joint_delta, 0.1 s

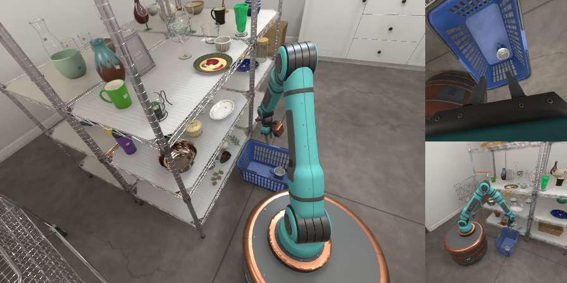R joints 59 35 116 -14 40 142, 361 -576 419, -22 7 -97, -18 -98 -3, 42. Camera 159 390 1450, 39 -57 -73, -88 -46 -11

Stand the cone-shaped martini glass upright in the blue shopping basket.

R499436502566532471500
